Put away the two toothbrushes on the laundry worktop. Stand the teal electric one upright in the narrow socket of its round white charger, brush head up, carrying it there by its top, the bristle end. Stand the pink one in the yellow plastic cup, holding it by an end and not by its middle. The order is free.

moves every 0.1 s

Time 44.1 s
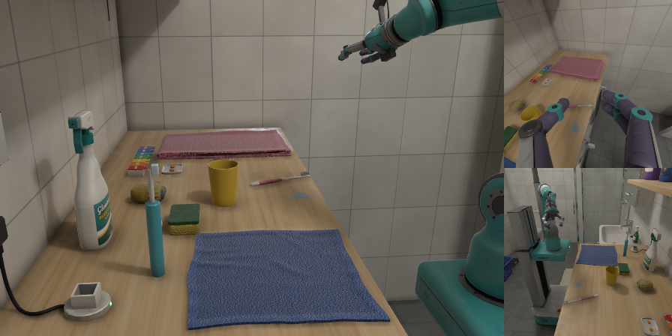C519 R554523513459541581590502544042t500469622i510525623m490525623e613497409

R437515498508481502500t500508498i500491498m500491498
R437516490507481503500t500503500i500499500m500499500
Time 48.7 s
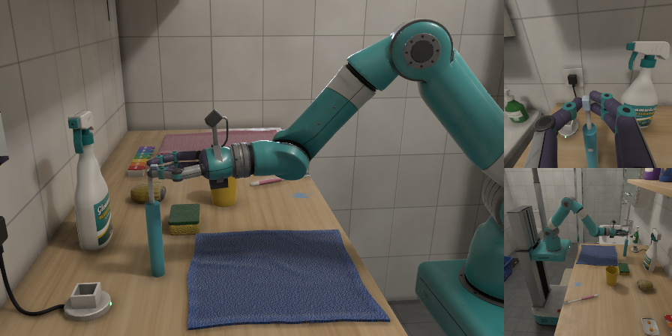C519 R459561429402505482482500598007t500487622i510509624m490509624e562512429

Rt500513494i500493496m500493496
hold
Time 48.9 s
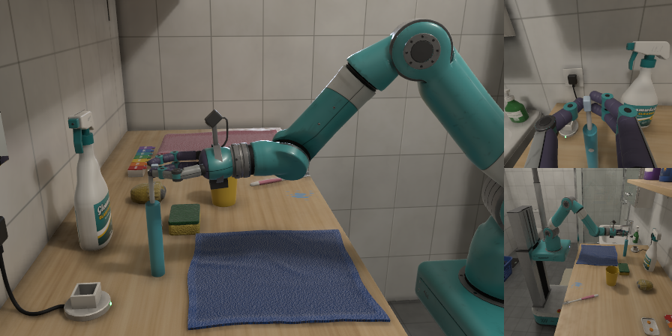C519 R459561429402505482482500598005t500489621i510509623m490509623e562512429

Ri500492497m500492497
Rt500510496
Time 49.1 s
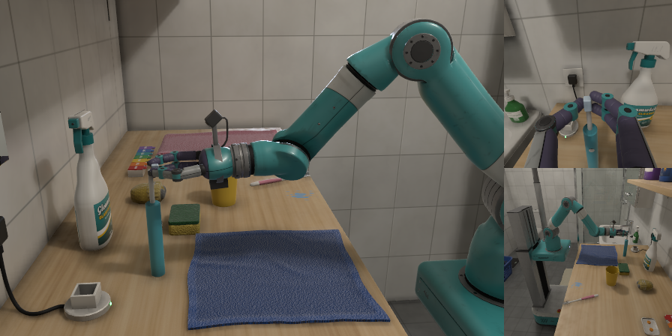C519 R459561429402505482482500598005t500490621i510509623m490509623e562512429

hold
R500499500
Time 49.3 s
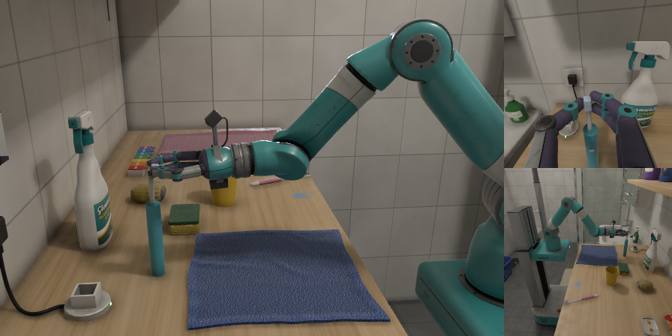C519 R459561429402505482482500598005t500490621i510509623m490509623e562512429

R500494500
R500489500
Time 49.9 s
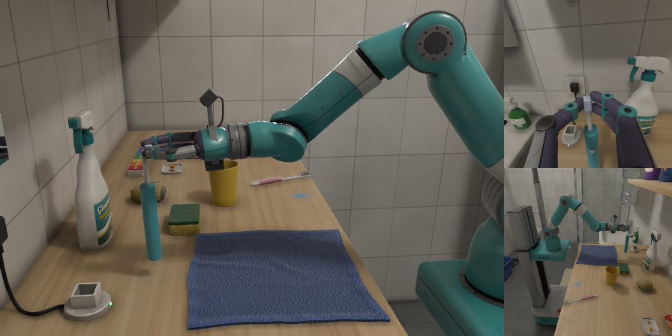C519 R457551426402505482482500598005t500490621i510509623m490509623e565510427

R479485478
R474492472
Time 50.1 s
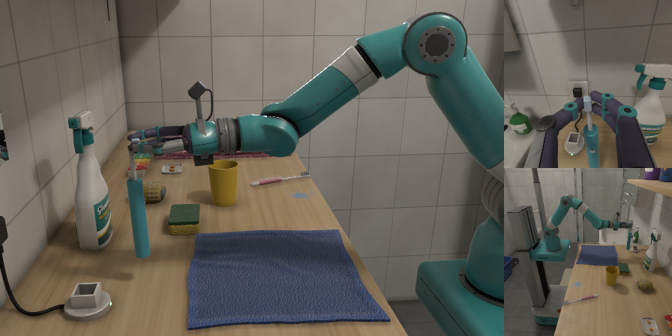C519 R452548421402505482482500598005t500490621i510509623m490509623e564510425

R469498467
R468499466i500491496m500491496
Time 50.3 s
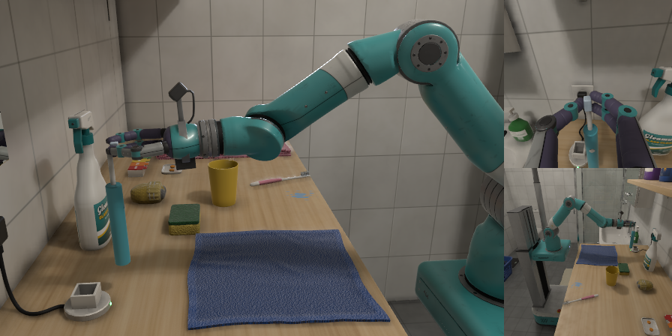C519 R446548414402506482482500598005t500490621i510509623m490509623e561513422

R471500469
R477501474
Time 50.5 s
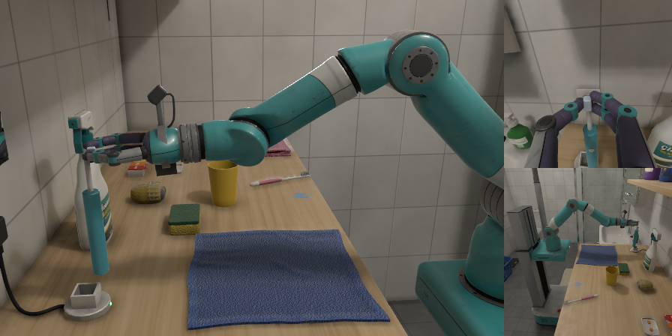C519 R440548408402506482482500598005t500490621i510509623m490509623e556516419

R484502482
R490503489
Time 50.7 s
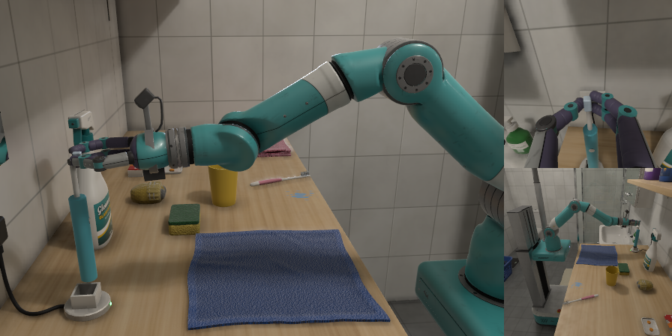C519 R437548405402505482482500598005t500490621i510509623m490509623e553519417

R495504495
R498505498
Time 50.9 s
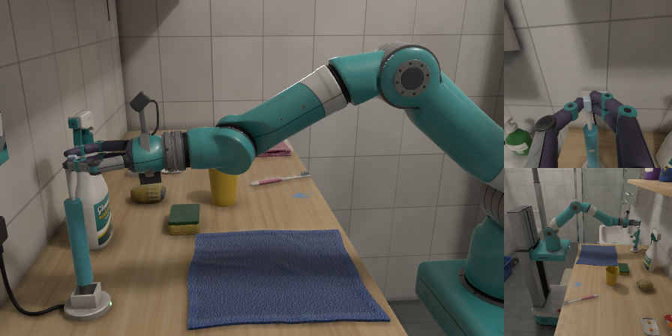C519 R436549404402505482482500598005t500490621i510509623m490509623e552520417

R499504499
R500502500
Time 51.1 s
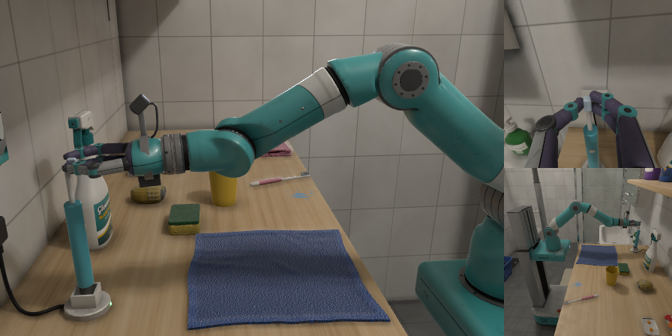C519 R436550404402505482482500598005t500490621i510509623m490509623e552521416

hold
hold
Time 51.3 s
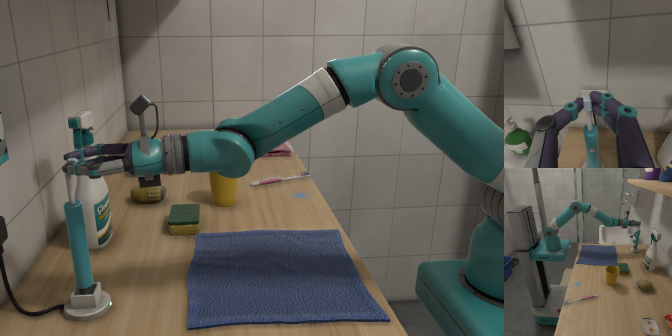C519 R436550404402505482482500598005t500490621i510509623m490509623e552521416

hold
R500501500
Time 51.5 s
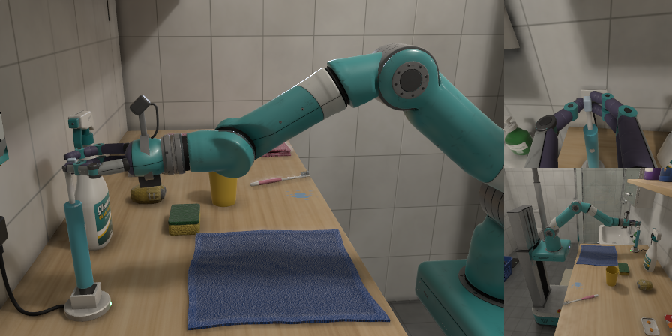C519 R436550404402505482482500598005t500490621i510509623m490509623e552521417

R500502499
R501503499
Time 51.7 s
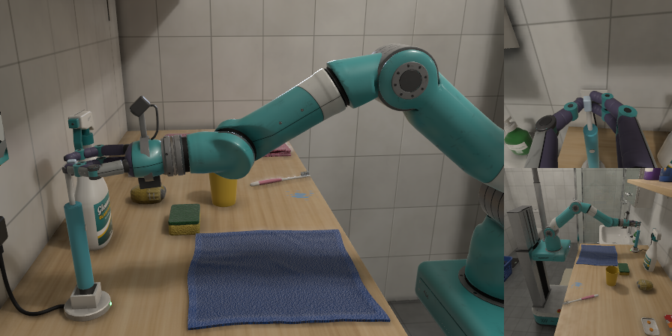C519 R436551404402505482482500598005t500490621i510509623m490509623e552521416

R501503499
R501505500
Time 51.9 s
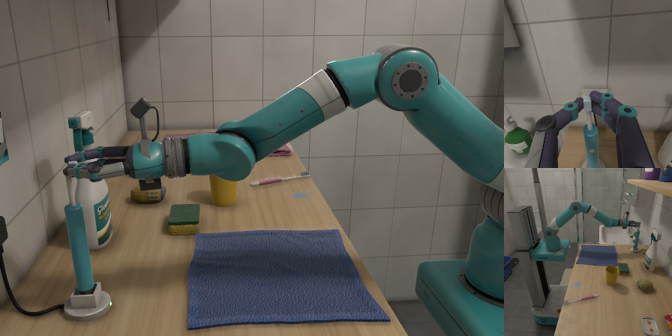C519 R436551404402505482482500598005t500490621i510509623m490509623e552521416

R500506500
R500505500
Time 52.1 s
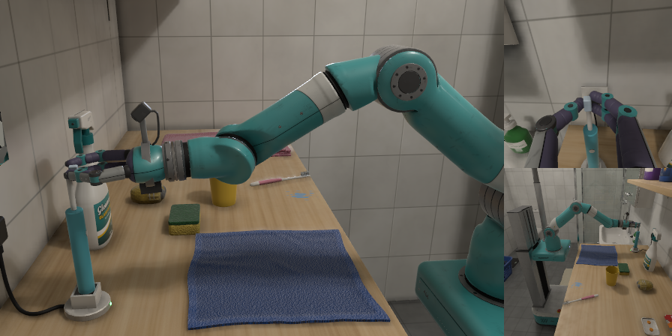C519 R436553404402505482482500598005t500490621i510509623m490509623e551522416

hold
hold
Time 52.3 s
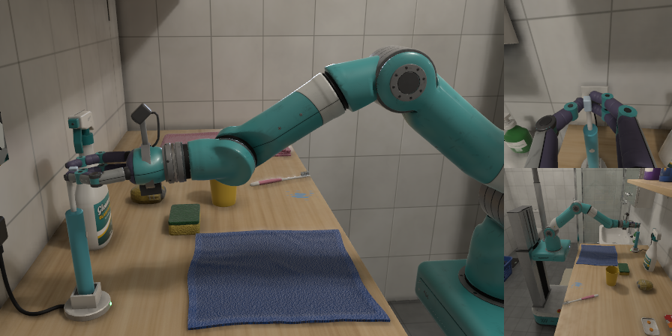C519 R436553404402505482482500598005t500490621i510509623m490509623e551522416

R500499500
R500500500
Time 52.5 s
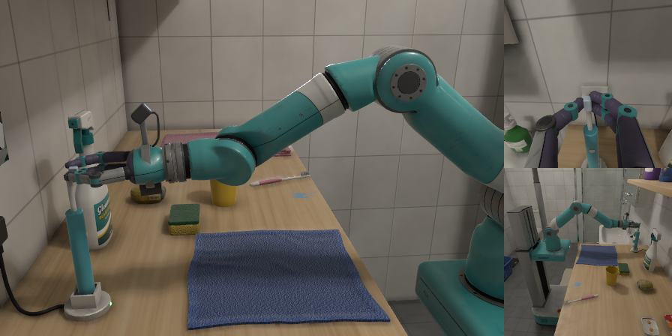C519 R436553404402505482482500598005t500490621i510509623m490509623e551522416

R500503500
R500507501
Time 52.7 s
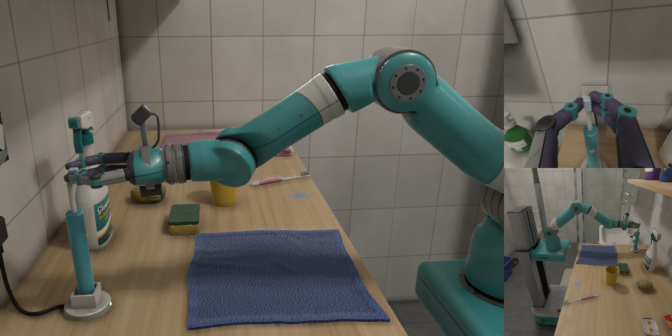C519 R436554404402505482482500598005t500490621i510509623m490509623e551522416

R500509501
R500509502
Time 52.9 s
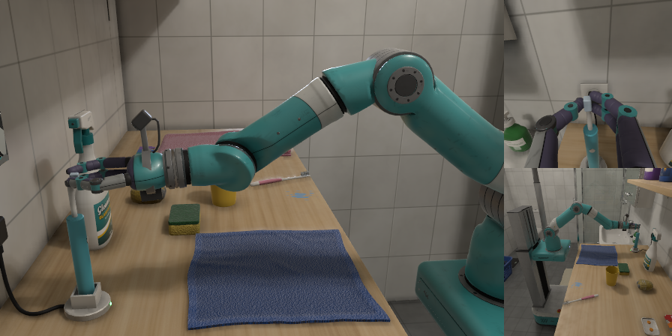C519 R436556404402505482482500598005t500490621i510509623m490509623e550523416

R501507502
R501505502
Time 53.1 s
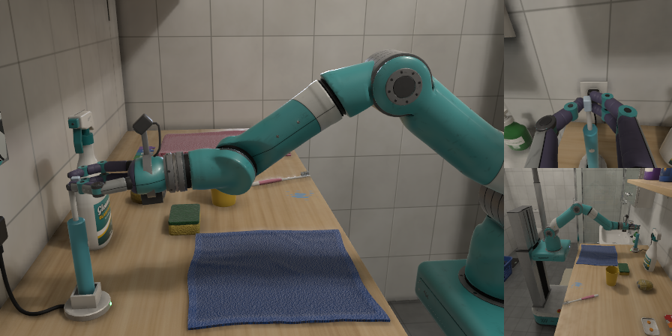C519 R436557404402505482482500598005t500490621i510509623m490509623e550523417

R500503501
hold
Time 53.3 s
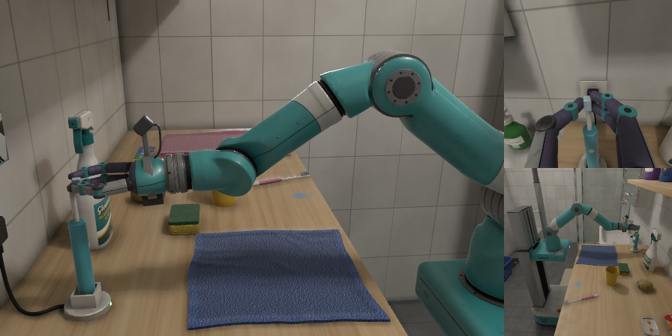C519 R436558404402505482482500598005t500490621i510509623m490509623e550523417

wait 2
Rt500505498i500495498m500495498
Rt500499500i500499500m500499500
Rt500498500i500502500m500502500
Rt500498500i500503500m500503500
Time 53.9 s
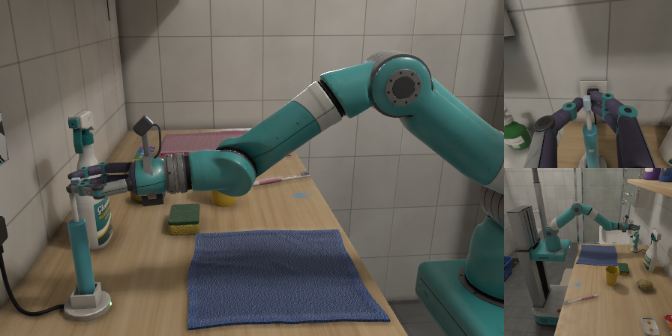C519 R436558404402505482482500598009t500487622i510510623m490510623e550523417

Rt500497500i500504500m500504500
Rt500492500i500509500m500509500
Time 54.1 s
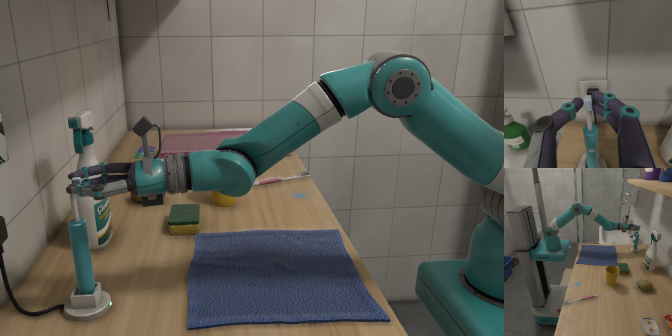C519 R436558404402505482482500598012t500486622i510512623m490512623e550523417

Ri500509500m500509500
hold
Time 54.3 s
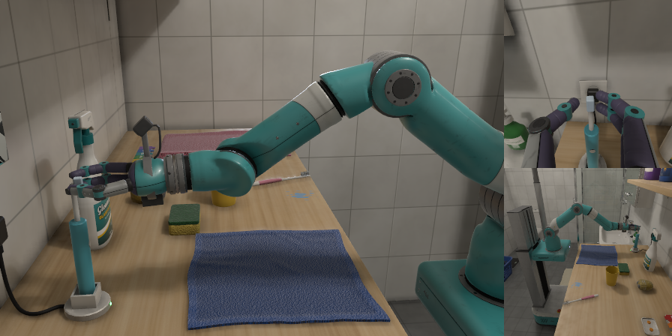C519 R436558404402505482482500598023t500480622i510518623m490518623e550523417

Rt500497500
hold
hold
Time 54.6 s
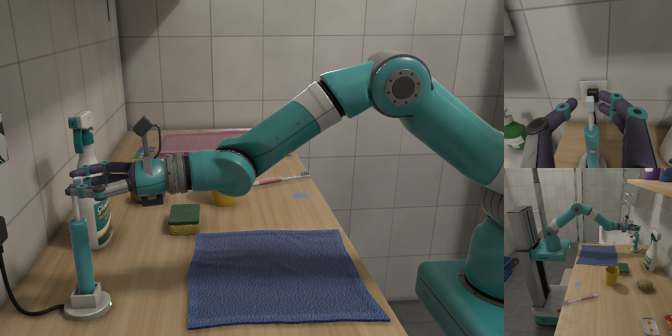C519 R436558404402505482482500598028t500479622i510521623m490520623e550523417

hold
R505500501
R512499503
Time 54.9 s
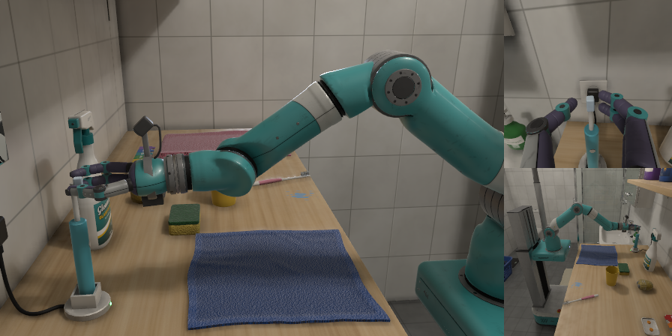C519 R437558405402505482482500598028t500478622i510521623m490521623e550523417

R522498506
R531498510502501499500
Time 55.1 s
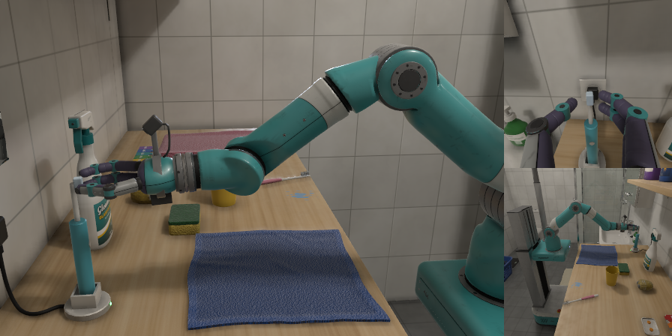C519 R441558406402505482482500598028t500478622i510521623m490521623e553520417

R537502521506504495500
R539505532510506491500
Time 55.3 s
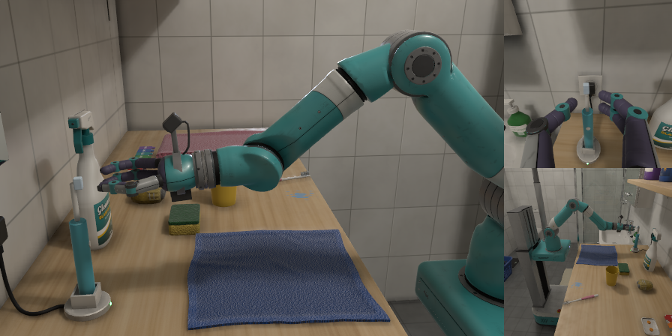C519 R448558409402508485484497599028t500478622i510521623m490521623e558515418

R536508543514509487500
R533510549517510484500
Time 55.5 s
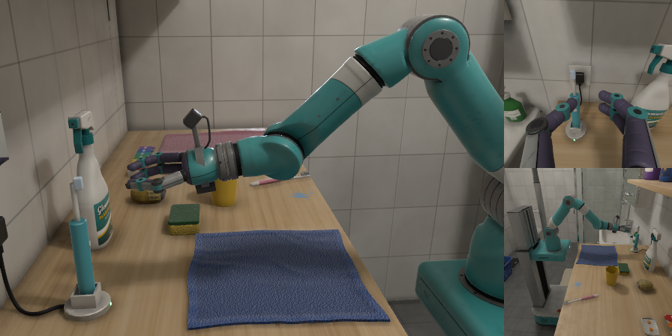C519 R456559418402517491489489599028t500478622i510521623m490521623e564510420

R532512552518510483500
R532512553518509482500
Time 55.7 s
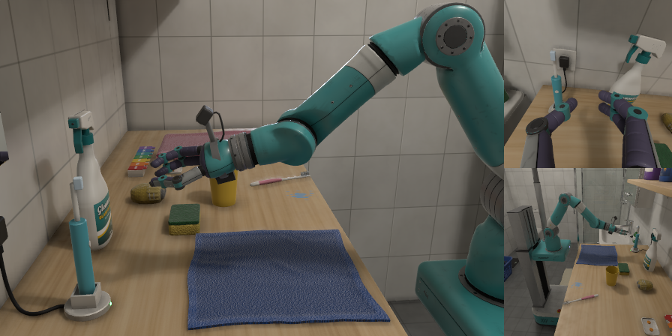C519 R463562428404529501494478597028t500478622i510521623m490521623e570506422

R531512553516508482500
R531512553515508481500
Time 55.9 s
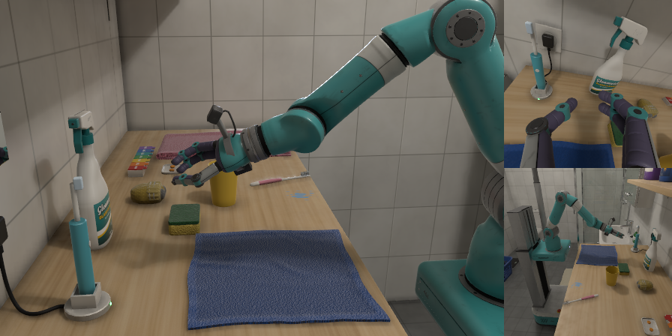C519 R469565439409540510496468595028t500478622i510521623m490521623e574504424

R531512554513507481500
R531512554511506481500
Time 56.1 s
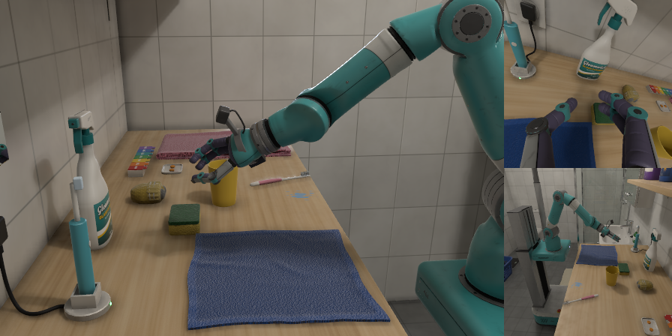C519 R476568450416550519496460591028t500478622i510521623m490521623e577503426

R531512555510505481500
R531512555509504480500
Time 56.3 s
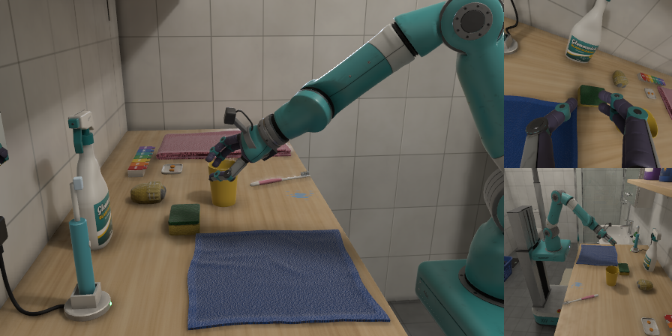C519 R483570460423559525494454589028t500478622i510521623m490521623e579502428

R532512556507504480500
R532511556505504481500
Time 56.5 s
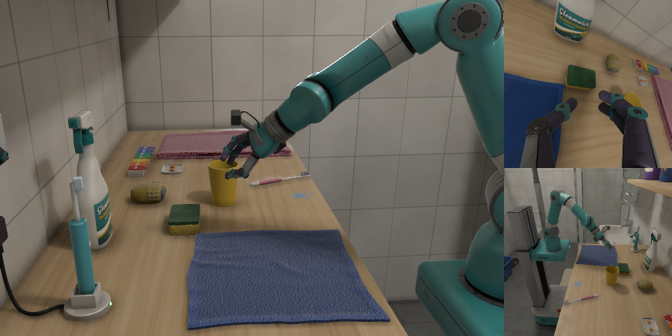C519 R489573471433568530489451586028t500478622i510521623m490521623e580502431

R532512556504503482500
R532512556503502482500
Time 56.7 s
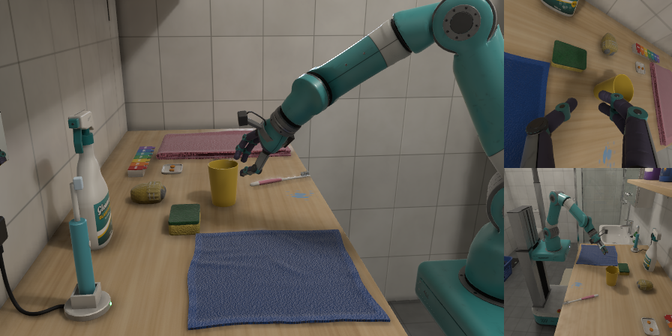C519 R496575482442575533485450585028t500478622i510521623m490521623e580503434

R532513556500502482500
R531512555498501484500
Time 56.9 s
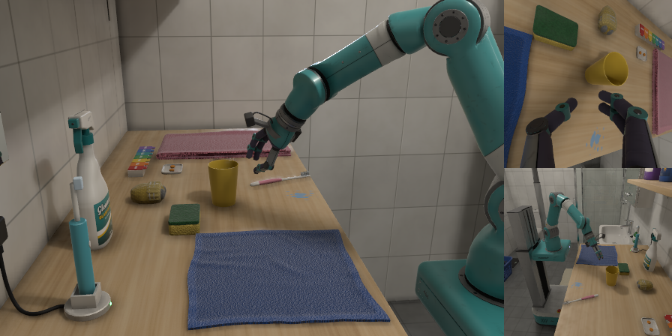C519 R503578493452581534480452586028t500478622i510521623m490521623e579505439

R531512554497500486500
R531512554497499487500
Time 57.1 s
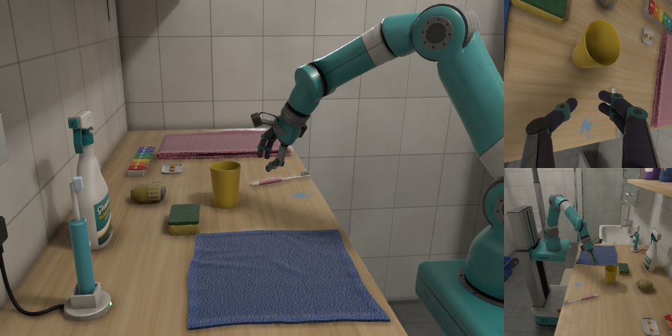C519 R510581504461586532475457587028t500478622i510521623m490521623e577508445

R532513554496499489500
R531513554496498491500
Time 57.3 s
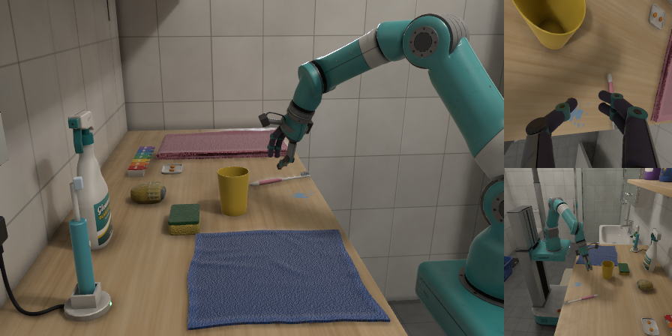C519 R516583515468590529471462588028t500478622i510521623m490521623e577512453

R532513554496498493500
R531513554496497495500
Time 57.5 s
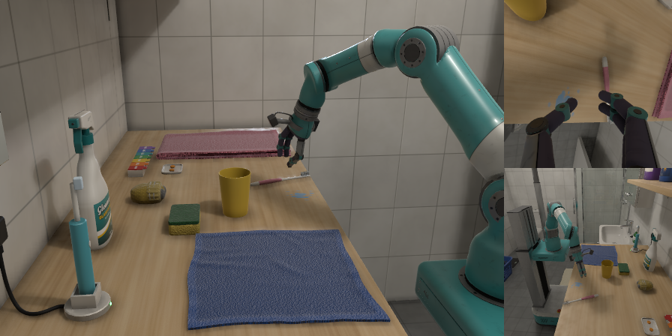C519 R523586526472593525467466588028t500478622i510521623m490521623e577517461

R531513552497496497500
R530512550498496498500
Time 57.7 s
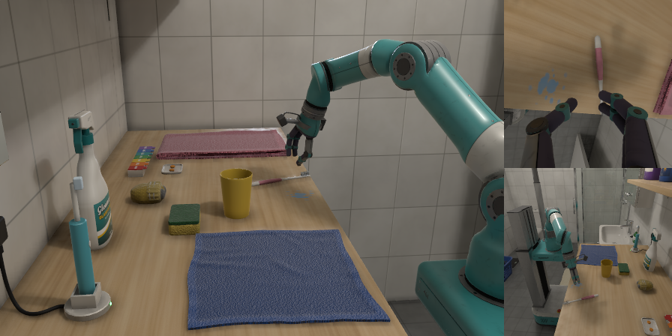C519 R530589537473594521464470588028t500478622i510521623m490521623e578524469

R525510541499496500500
R519508533501496501500
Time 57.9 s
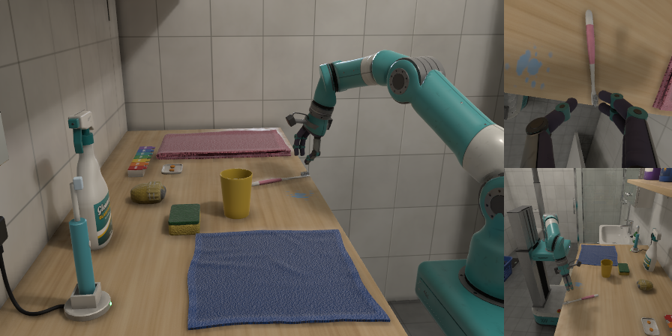C519 R535591546473594519461471588028t500478622i510521623m490521623e579532476

R513505524
R509503516501498501500
